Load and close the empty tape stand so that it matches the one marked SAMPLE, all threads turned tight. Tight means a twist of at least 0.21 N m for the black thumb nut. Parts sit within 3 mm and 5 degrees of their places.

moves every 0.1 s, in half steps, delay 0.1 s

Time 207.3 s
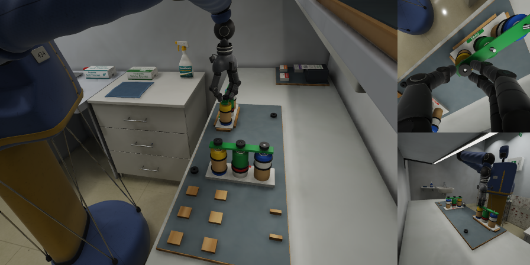C534 R518607476500600500569500572026t500474676i515523679m485522679e488491378

R499496503501402502500t500501500e494472511
R501496502501402502500i500498499
R501496502500402500500
R500498500500402500500e493472514
R499496503500404500500
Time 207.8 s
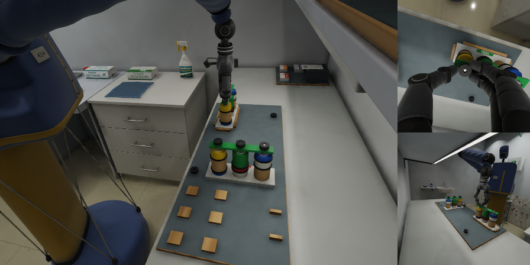C534 R518607476500600500494500600025t500475676i515523678m485522678e486485380

R499496503500410500500i500498500e498490510
R499498503500414500500
R501498502501410502500
R499496503501404502500e492472517
R499496503500400500500m500500501
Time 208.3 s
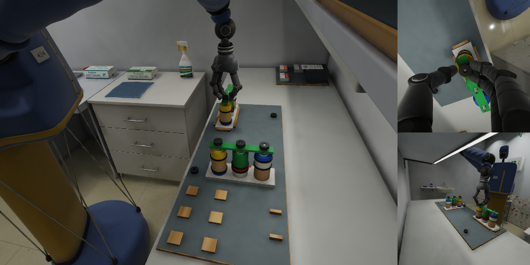C534 R519607477500600500416500554025t500475676i515523678m485522678e484477384

R498496505502398499500i500497499
R497498503500396500500e488468523
R499496503500396500500i500497499m500499500
R497496503500398500500e486466528
R497496503500398500500
